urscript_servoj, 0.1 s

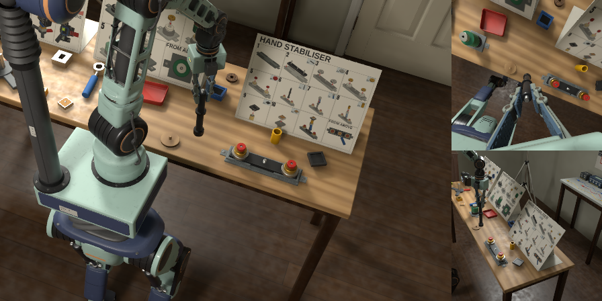R joints 25 8 8 128 -1 44 -55, 365 -102 247, 0 1 -100, 62 -78 0, 21. Torso joints 390. Base. Camera -749 -426 1425, 62 13 -77, 32 -94 11
servoj([0.4390, 0.1419, 0.1455, 2.2398, -0.0182, 0.7615, -0.9537])
rq_move(217)
set_torso([0.390])
set_base([0.000, 0.000, 0.0000])

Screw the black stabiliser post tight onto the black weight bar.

servoj([0.5500, 0.1800, 0.1329, 2.1709, -0.0316, 0.7919, -1.4029])
rq_move(254)
